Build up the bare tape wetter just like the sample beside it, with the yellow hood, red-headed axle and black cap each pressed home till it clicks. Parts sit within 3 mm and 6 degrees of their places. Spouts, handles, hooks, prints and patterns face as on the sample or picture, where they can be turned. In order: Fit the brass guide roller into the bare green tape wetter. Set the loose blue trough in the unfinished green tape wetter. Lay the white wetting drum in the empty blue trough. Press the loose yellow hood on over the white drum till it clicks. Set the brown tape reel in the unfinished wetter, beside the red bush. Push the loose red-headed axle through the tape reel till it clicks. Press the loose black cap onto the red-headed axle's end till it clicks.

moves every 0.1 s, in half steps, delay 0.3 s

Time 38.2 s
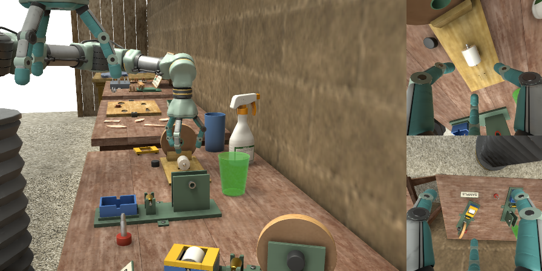C513 R449517404500600500527500596142t500418647i571541647m429541647e409474349 L488587567500600499596500526082t500549646i543476647m457476647e420519581

L499500503
hold
hold
hold
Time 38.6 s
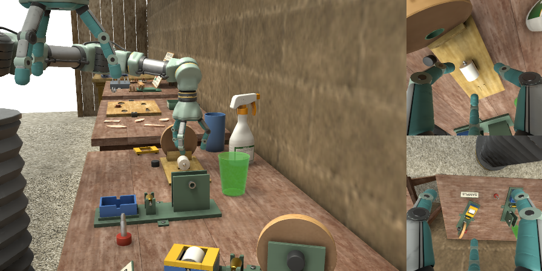C513 R449517404500600500527500596142t500418647i571541647m429541647e409474349 L490590572500600500597500523082t500549646i543476647m457476647e421520580

hold
hold
L497496497
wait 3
L499506498500506500500t500492500i493504500m507504500
L499516496500510500500t500497500i496502500m504502500
L499528496500510500500t500488498i485508497m515508497
L499532496500508500500t500495500i495502500m505502500
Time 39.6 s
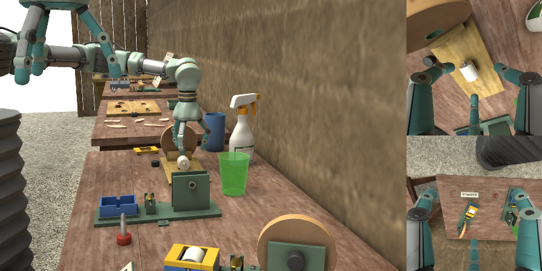C513 R449517404500600500527500596142t500418647i571541647m429541647e409474349 L490590572500600500597500523082t500549646i543476647m457476647e421520580

L499530498499506498500t500496500i497502500m504502500
L497526499t500495499i493504499m507504499
L497516499t500486497i482510495m518511495
L496506500500500500500t500498500i497502500m503502500
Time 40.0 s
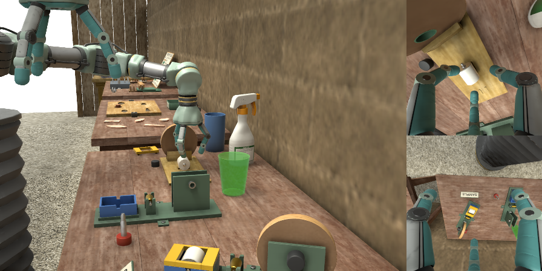C513 R449517404500600500527500596142t500418647i571541647m429541647e409474349 L491595571500600500598500517060t500539646i532481646m467481646e422522579

Lt500504502i506496502m494496502
L497498499i508494502m493493502
Li506495501m494494501
Li502498500m498498500
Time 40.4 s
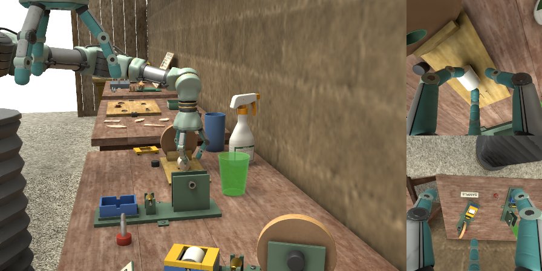C513 R449517404500600500527500596142t500418647i571541647m429541647e409474349 L491598571500600500599500516047t500532645i528485645m472486645e422523579

Li490505500m510506500
Li491506501m509506501
Li491506500m509506500
Li491505499m509505499
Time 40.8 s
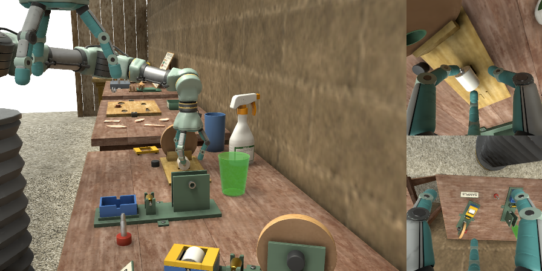C513 R449517404500600500527500596142t500418647i571541647m429541647e409474349 L491598571500600500599500516061t500538647i534480647m466480647e422523579

Li488505498m512506498
hold
Lm512503498
hold
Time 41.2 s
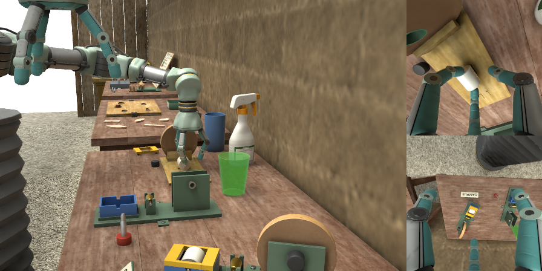C513 R449517404500600500527500596142t500418647i571541647m429541647e409474349 L491598571500600500599500516050t500538647i527486648m473486648e422523579

hold
hold
L492480484
L484464465
L474452433
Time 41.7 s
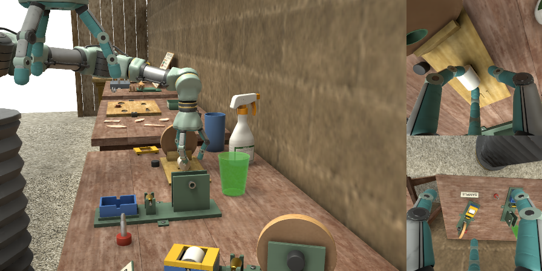C513 R449517404500600500527500596142t500418647i571541647m429541647e409474349 L491598571500600500599500516049t500538647i527487648m473487649e422523579

L460454404
L450460378500498500500e497486503
L443466365
L441472360
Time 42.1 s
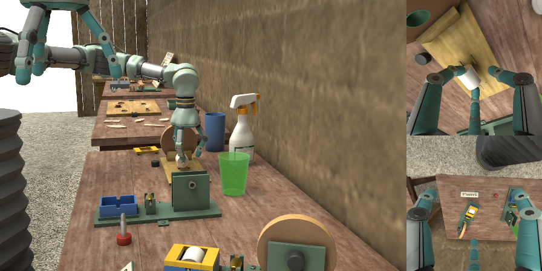C513 R449517404500600500527500596142t500418647i571541647m429541647e409474349 L488593565500600500599500516048t500538647i527488649m474488649e420521580

L442476357
L441478355498498501500
L441478355
L441478355
